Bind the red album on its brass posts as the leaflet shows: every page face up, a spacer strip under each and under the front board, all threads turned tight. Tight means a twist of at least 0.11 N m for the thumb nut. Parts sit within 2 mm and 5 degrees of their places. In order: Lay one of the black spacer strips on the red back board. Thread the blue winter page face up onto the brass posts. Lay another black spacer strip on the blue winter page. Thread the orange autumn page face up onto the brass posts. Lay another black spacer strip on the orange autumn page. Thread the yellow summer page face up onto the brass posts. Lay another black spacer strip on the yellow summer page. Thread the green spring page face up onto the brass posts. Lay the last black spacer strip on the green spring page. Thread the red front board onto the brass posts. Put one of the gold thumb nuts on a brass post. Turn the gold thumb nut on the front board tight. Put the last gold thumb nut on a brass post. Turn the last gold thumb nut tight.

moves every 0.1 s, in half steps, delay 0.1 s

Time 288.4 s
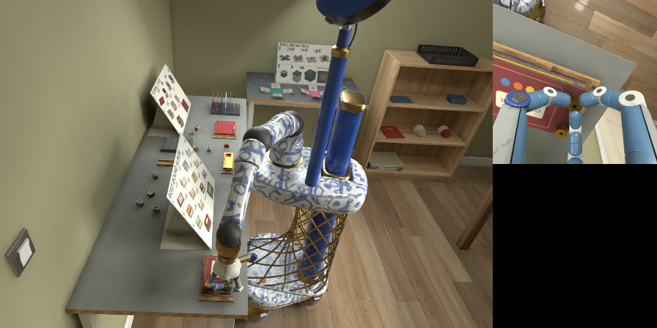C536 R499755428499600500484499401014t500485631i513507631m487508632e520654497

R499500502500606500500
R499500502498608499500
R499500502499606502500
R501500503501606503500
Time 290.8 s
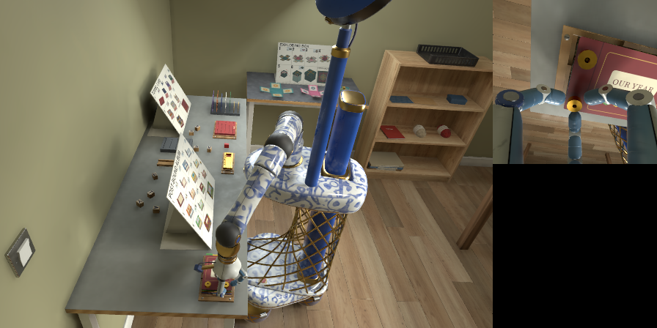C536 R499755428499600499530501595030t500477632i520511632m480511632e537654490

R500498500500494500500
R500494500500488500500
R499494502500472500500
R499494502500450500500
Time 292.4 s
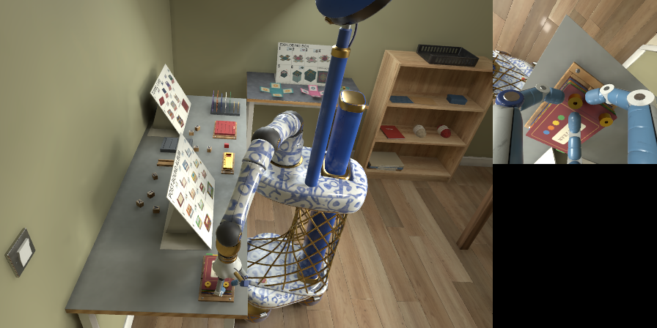C536 R499754428499600500403499477031t500476633i521512633m480512632e527652494

R500500500501398498500
R500500500500396500500
R500500500498398499500
R502498501501398498500
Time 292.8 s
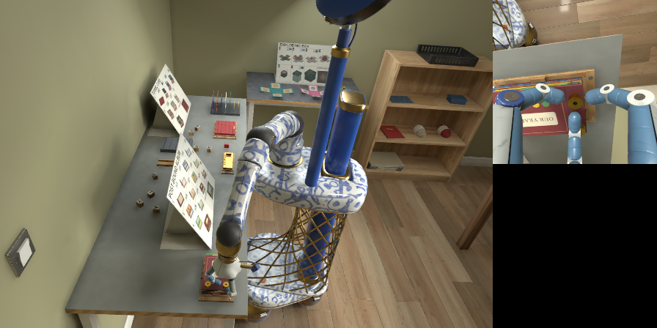C536 R499754428498600500448499415031t500476633i521512633m480512632e523653496

R499500502501396498500
R500500500501396498500
R500500500500398500500
R500498500500396500500
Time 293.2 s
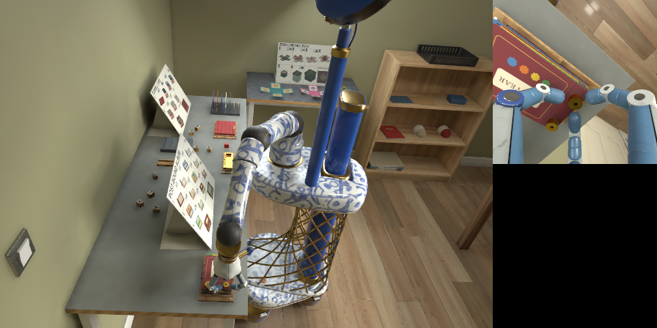C536 R499754428499600500523500403031t500476633i521512633m480512632e519653497

R500498500501396498500
R500500500501398498500
R500500500500396500500
R501500503500396500500
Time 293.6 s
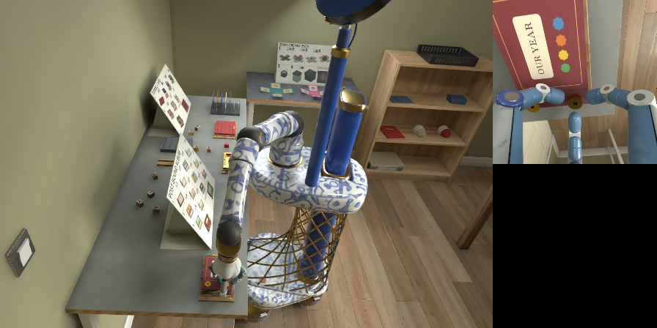C536 R499754428499600500585501448031t500476633i521512633m480512632e515655499

R499498502501396498500
R500498500501396498500
R500500500500396500500
R500500500500398500500
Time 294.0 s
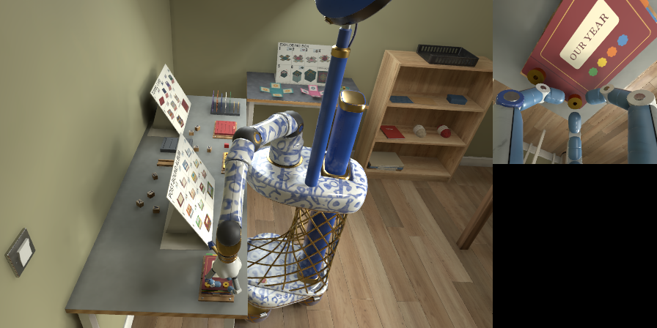C536 R499754428499600499597501524031t500476633i521512633m480512632e511657501

R500500500501398498500
R500500500501396498500t500501500i500499500
R499500502500404500500t500502499i498498499m502499500
R500498500500418500500t500504498i495497497m504498498
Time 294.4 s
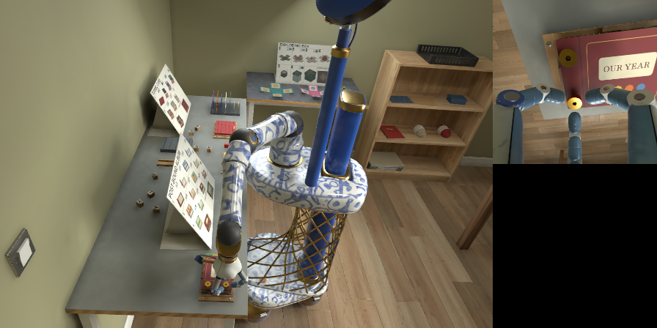C536 R499754428499600500552501585031t500477633i521512633m480512632e509659502

R502498501501446498500t500501499i499499499m501500499
R500500500500476500500t500499501i501501501m499500501
Ri502501502
hold
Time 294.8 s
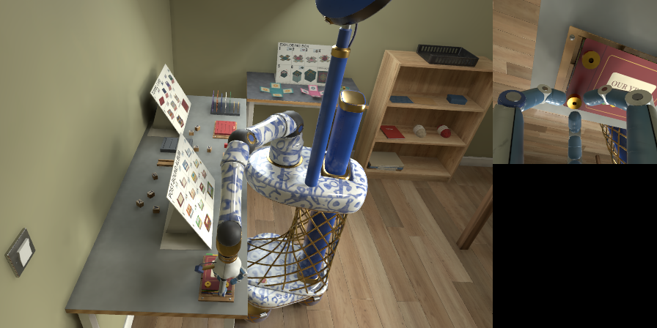C536 R499754428499600500521501598028t500478632i519511632m481511632e507660503

Rt500501500
R500502500t500506500i496498500m504498500
R500504500
R500506500t500505500i495497500m505498500
R500506500500502500500t500504500i496497500m505498500
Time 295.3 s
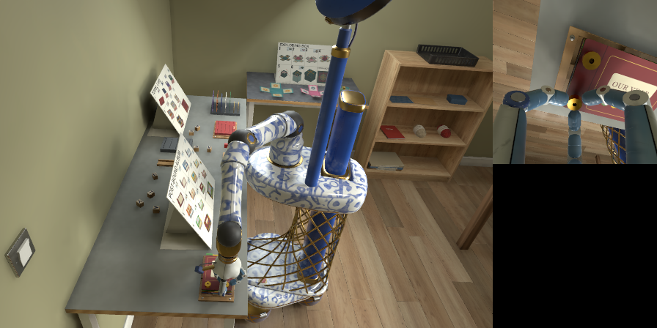C536 R499754427499600500522501598021t500483633i516510633m483509633e508661502

R502504501500504500500t500501500i496497500m504498500
R502502501498506499500t500498500i495497500m500499500
R500502500498524499500t500502498i497499498m503498498
R500502500500554500500t500506496i493497494m507496495
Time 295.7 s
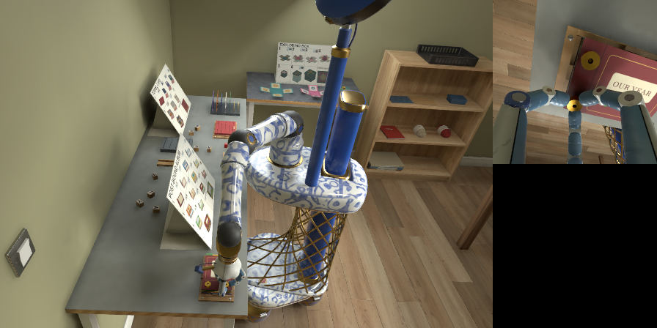C536 R499755428499600499527501596016t500483633i514507633m486508633e507661502

R501500498500580500500t500509495i490495492m511494492
R500500500500596500500
R500498500499604502500t500506496e509492495
R500498500499608502500i490496494m509493494
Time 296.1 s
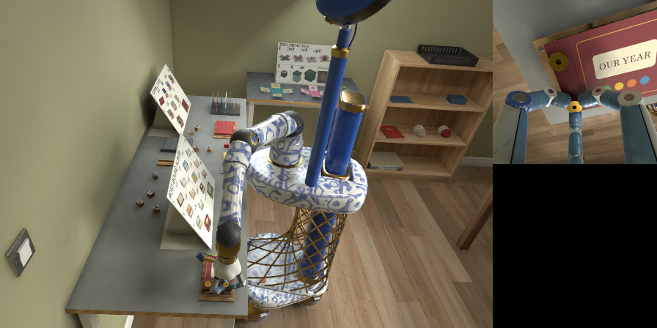C536 R499755428499600499578501562013t500485632i513506632m487508632e509659502

R500498500500608500500
R500498500500608500500
R500498500499608502500
R500498500501610503500
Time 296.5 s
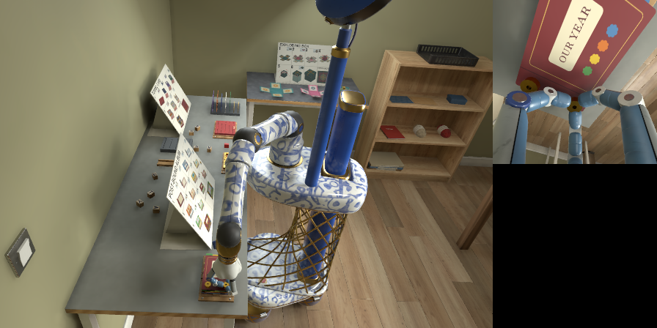C536 R499755428499600499599501485013t500485632i513506632m487508632e512657500

R500498500500608500500
R500498500500608500500
R500498500500608500500
R500498500499608502500
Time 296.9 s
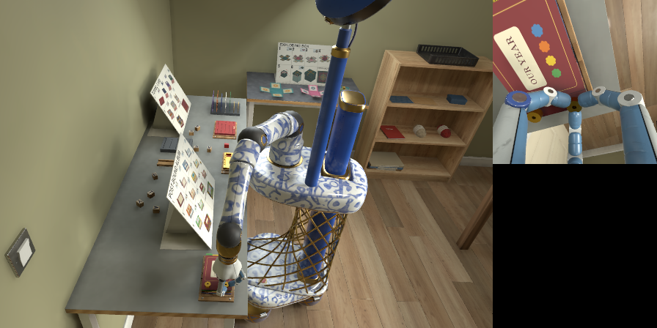C536 R499755428499600500556500417013t500485632i513506632m487508632e516655498

R499500502499608502500
R499500502500608500500
R499498502500608500500
R499498502500610500500i490497494m509493493
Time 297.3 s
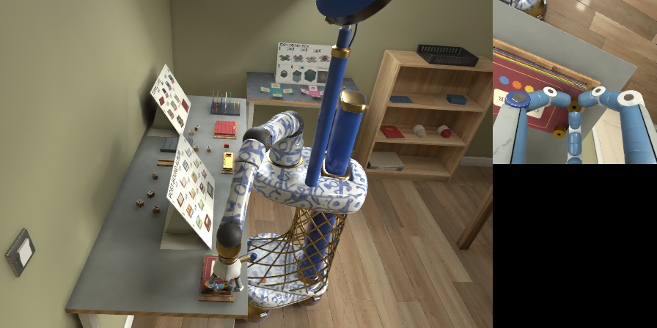C536 R499755428499600500478499402013t500485632i513506632m487508632e520654497

R499498502500608500500
R499498502500608500500
R499500502502608501500
R499500502501608503500
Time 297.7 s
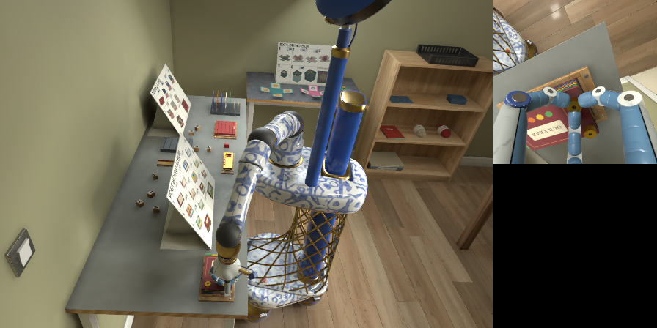C536 R499755428499600500413499450013t500485632i513506632m487507632e524653495

R501500503499608502500
R501498503499608502500
R501500503500608500500
R501500503500608500500
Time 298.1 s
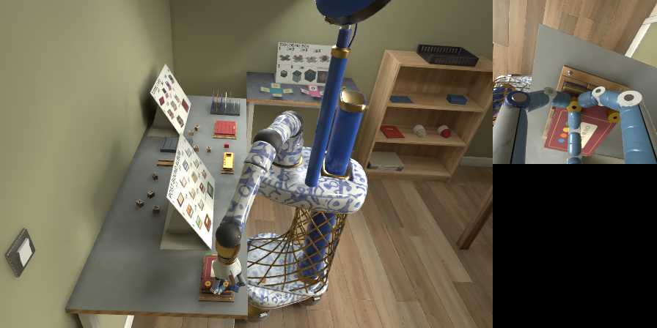C536 R499755428499600500404499529013t500485632i513506632m487507632e528653493

R501500503500610500500
R502500501500608500500
R502500501501606503500
R502498501501608503500
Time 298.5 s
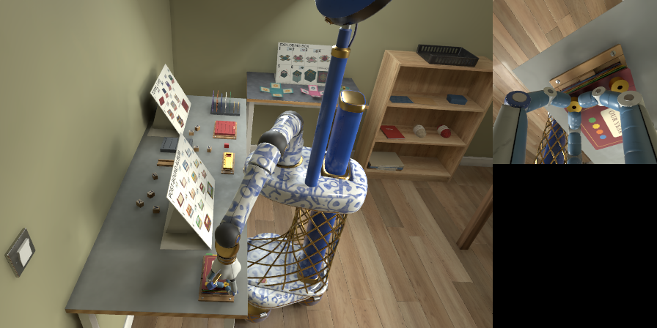C536 R499755428500600500457500590013t500485632i512506632m486507632e532654492

R502498501500598500500
R500498500500586500500t500506497i491497494m509493493
R502498501500560500500t500503498i495499497m504496497
R502498501499526502500t500499500i500499500m501500500
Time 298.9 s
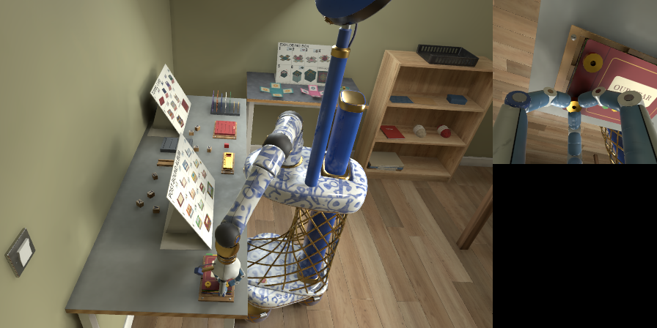C536 R499755428500600499525501597013t500485632i513507632m486507632e536655490

Ri501500500m499501500
R500500500500500500500t500499500i501501500m499501500
Rt500498499i501502499m498501499
Rt500497500i502502500m497501500
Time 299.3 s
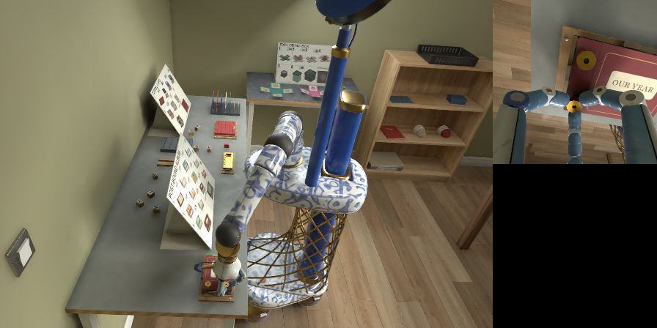C536 R499755428499600499531501595017t500483632i514507632m485509632e537654490

Rt500493500i507505500m494503500
hold
hold
Rt500499501
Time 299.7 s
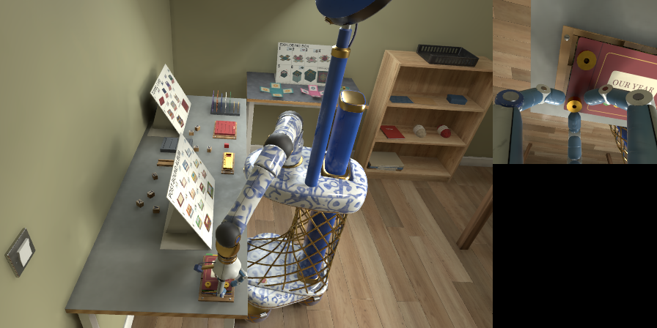C536 R499755428499600499531501595031t500476632i520512632m480511632e537654490

R500498500500496500500i500500501
R500494500500488500500
R500492500500470500500
R499494502500450500500
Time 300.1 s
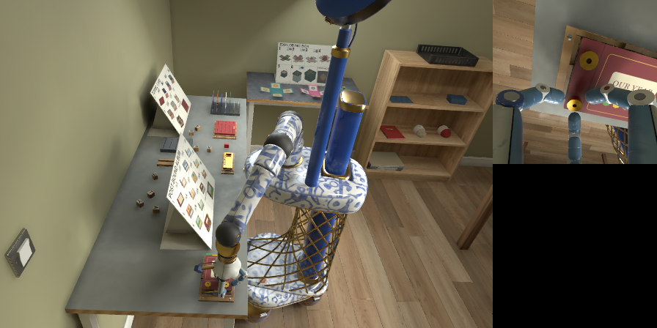C536 R499755428499600499524501597032t500476633i521512633m479512632e537654490

R499496502500438500500
R500498500500432500500
R500500500500422500500
R500500500500410500500
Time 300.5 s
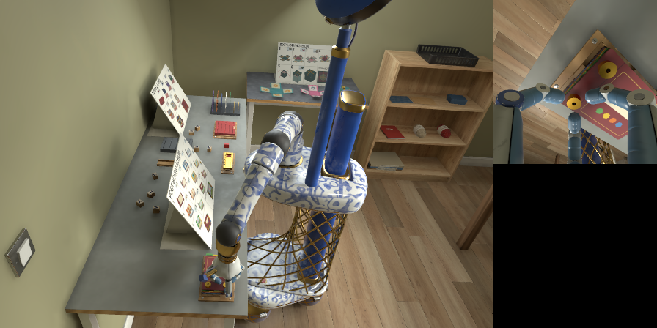C536 R499754428499600499476500597032t500476633i521512633m479512632e535653491

R500498500501402498500
R500498500501400498500
R502500501500398500500
R500500500500398500500
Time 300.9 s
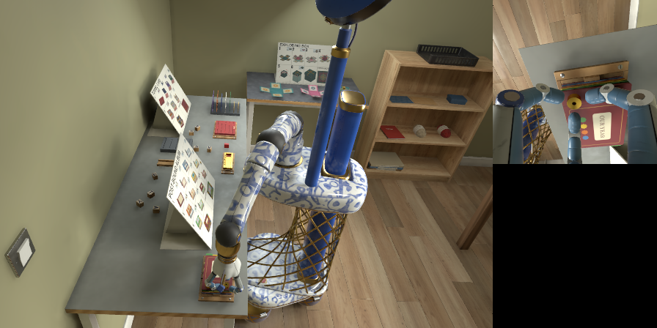C536 R499754428499600500417499555032t500476633i521512633m479512632e531653492

R500500500501400498500
R500500500501400498500
R500498500499400497500
R500498500499400497500
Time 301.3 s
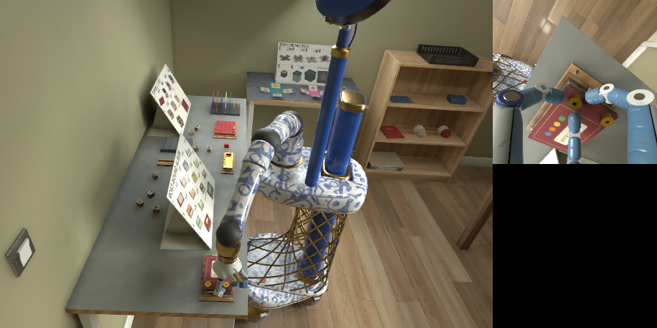C536 R499754428499600500402499481032t500476633i521512633m479512632e527653494

R500500500500400500500
R500500500500400500500
R500500500500400500500
R500500500501400498500
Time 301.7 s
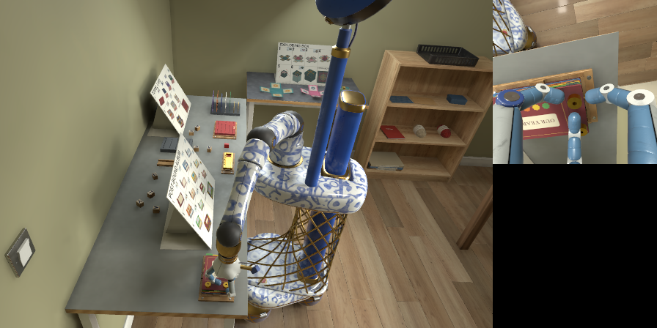C536 R499754427498600500442499418032t500476633i521512633m479512632e523653495

R500498500501398498500
R500498500500400500500t500501500i499500500
R499498502500408500500t500502499i498499499m502500500
R500500500501420498500t500504498i495497497m504498498
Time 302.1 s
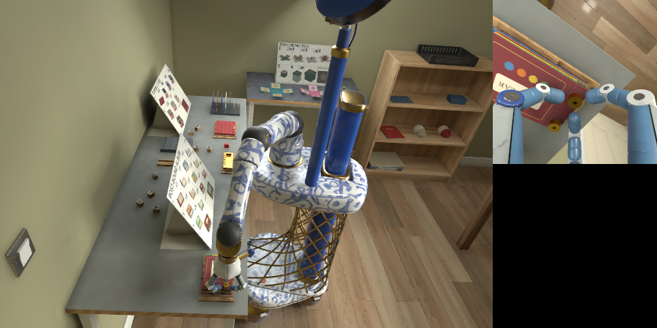C536 R499754427498600500514500401031t500476633i520512633m479512632e519654497

R500500500501446498500t500501499i498499499m501500500
R502500501500478500500t500502499i497498499m503498499
Rt500499501i502501501m499500501
R500500500500500500500i502501501
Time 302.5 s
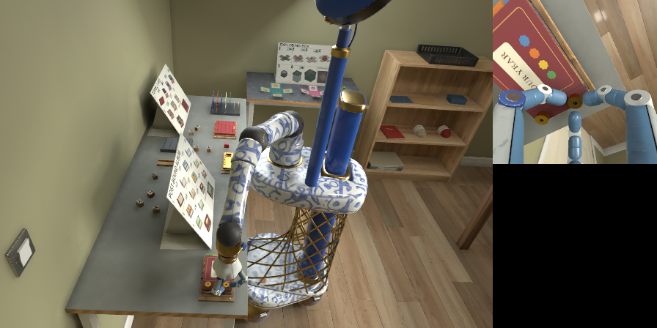C536 R499754427498600500545500411025t500479631i517510631m482510631e517654498

Rm499501501
Rt500500501
Rt500505500i496498500m504498500
R502504501
R502506501t500505499i496498500m504498500
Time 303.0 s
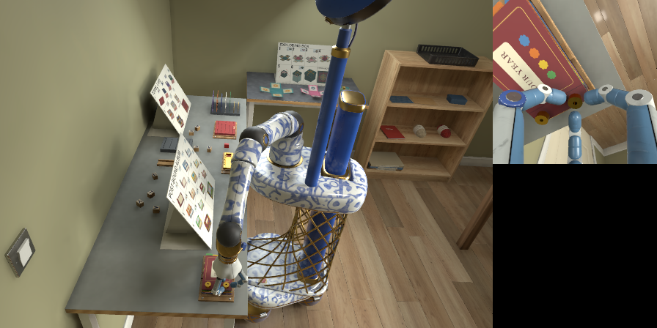C536 R499754427499600500545500411026t500479633i519511632m481511632e517655498

R500506500500502500500t500504500i496498500m504498500
R500502500500504500500t500498500i496498500m504498500
R500502500500506500500i501500500m504498500
R500502500500524500500t500500499i499499499m501499499
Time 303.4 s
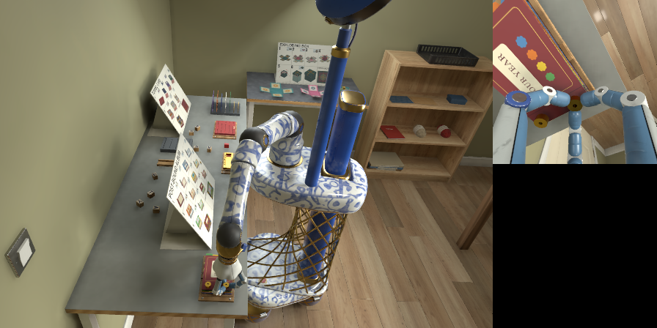C536 R499755427499600500544500410017t500483633i514509633m486508633e517655498

R499500502500552500500t500505498i495497497m504497497
R499500502499580502500t500508496i491495494m508495494
R500500500499598502500t500508496i490494493m509494493
R500498500500606500500
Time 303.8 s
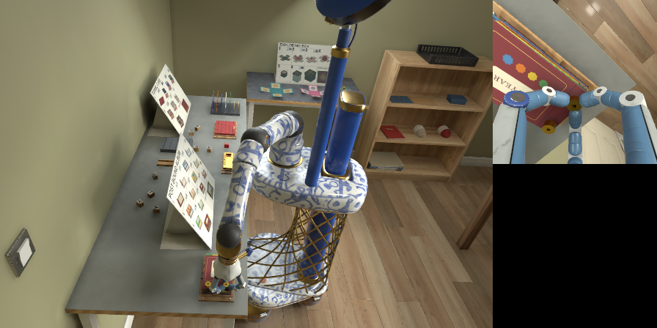C536 R499756427499600500509500400014t500484632i513508632m488508632e519655497

R500498500500610500500
R500498500499608502500i492495494
R500498500499608502500
R502498501499610502500
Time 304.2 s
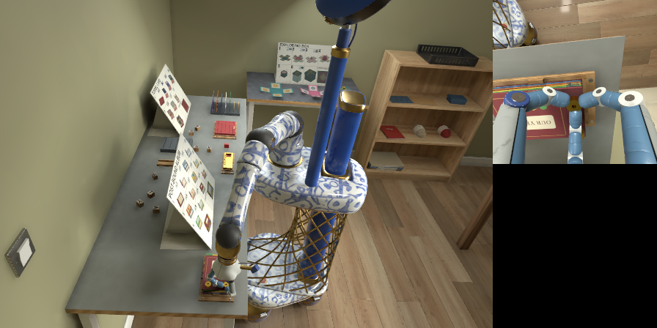C536 R499756428499600500434499425013t500484632i512507631m488508631e523654495

R502498501499608502500
R502498501500610500500
R500498500500610500500
R501498498499608502500
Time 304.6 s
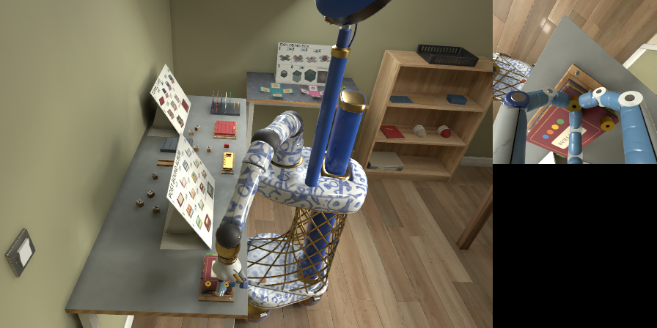C536 R499756428499600500400499499013t500484632i512508631m488508631e527654493

R501498498501608503500
R500498500500608500500
R500498500500608500500
R500498500501608503500
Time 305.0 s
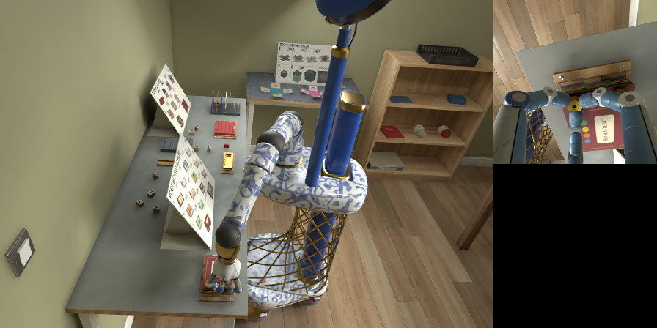C536 R499756428500600500432500573013t500485631i512508631m488508631e531654492

R501498498501610503500
R501498498499600502500
R500498500500588500500i492495495m507493494
R500498500500558500500t500503499i496497498m503496498
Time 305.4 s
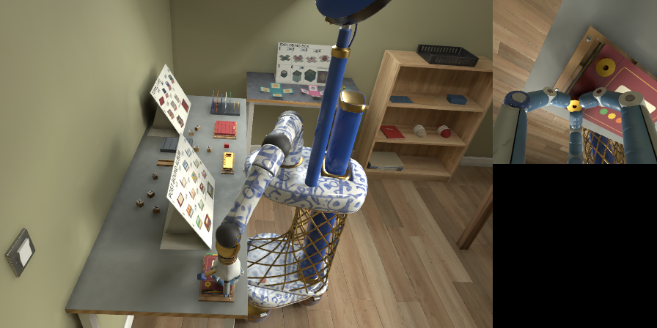C536 R499756428499600499505501600013t500485631i512508631m489508631e536654490

R500498500502526501500t500499500i499500500m501500500
Ri501500500m499500500
R500500500500500500500t500498499i501501499m499501499
Rt500498499i501501499m498500499
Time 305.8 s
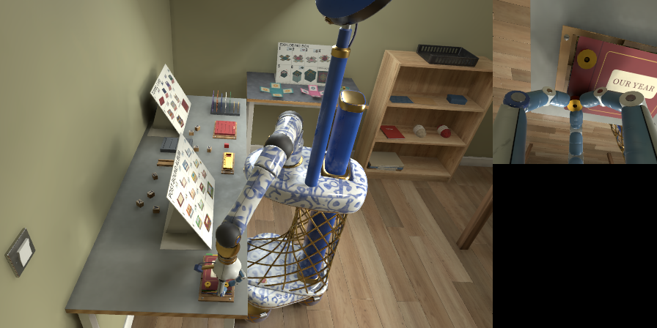C536 R499755428499600500532501595016t500483632i514509632m488509632e537655490

Rt500497500i502501499m497501499
Rt500494501i507503500m492503500
Ri506502501
Rt500496501m495502501
